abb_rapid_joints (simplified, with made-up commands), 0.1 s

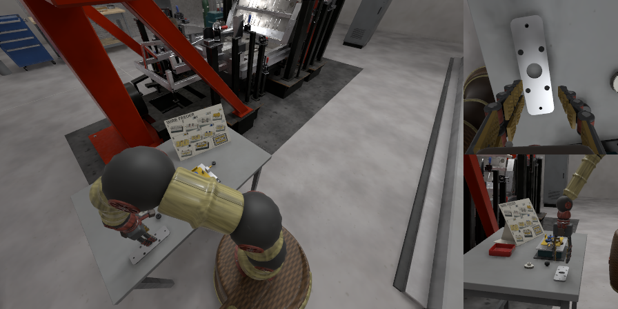R joints -38 15 37 96 0 32 -50, 439 320 80, 0 0 -100, 100 -4 0, 56. Torso joints 257. Base. Camera 33 146 923, 47 -43 -77, -66 -75 1
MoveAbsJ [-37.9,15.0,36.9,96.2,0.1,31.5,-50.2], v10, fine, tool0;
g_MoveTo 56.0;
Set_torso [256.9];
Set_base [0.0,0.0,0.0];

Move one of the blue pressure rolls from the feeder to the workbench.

MoveAbsJ [-31.9,11.9,36.0,98.1,0.1,33.7,-43.2], v400, fine, tool0;
g_MoveTo 46.3;
Set_base [-0.1,0.0,0.0];
